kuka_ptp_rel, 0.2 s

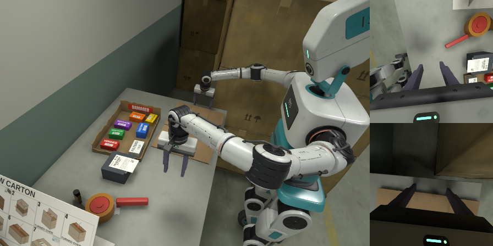R joints 61 52 -74 60 67 -78 -75, 517 -511 15, -2 -20 -98, -100 8 0, 100. L joints 112 42 -117 86 107 -80 -51, 521 264 222, 0 0 -100, 100 0 0, 55. Torso joints 399. Base. Camera 420 826 911, 12 -77 -62, -97 -23 10

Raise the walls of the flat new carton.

R: PTP_REL {A1 0.23, A2 -1.04, A3 -0.96, A4 3.35, A5 -0.66, A6 -1.12, A7 3.97}
L: PTP_REL {A1 -1.55, A2 -0.81, A3 -0.61, A4 0.10, A5 -0.70, A6 1.98, A7 0.81}
